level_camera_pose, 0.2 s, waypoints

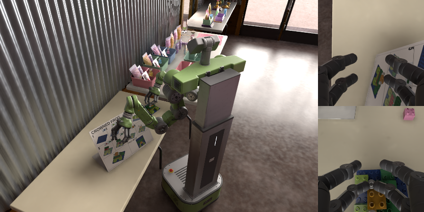R -73 1184 1592, -40 78 -47, -76 0 65, 28, tips 18 -22 147, 18 22 147, -18 10 143, -18 -10 144. L -244 1052 1032, -34 77 -54, -85 -1 52, 43, tips 18 29 146, 18 -30 147, -18 -30 147, -18 30 146. Base. Camera 1279, 0 60 80, 100 -1 0
R482796648460578453424500565028t500500500i500500500m500500500r500500500 L439763508466577446415499552043t500500500i500500500m500500500r500500500 B500500500

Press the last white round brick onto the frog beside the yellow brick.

Rm500485492r500515492 Lt500500501
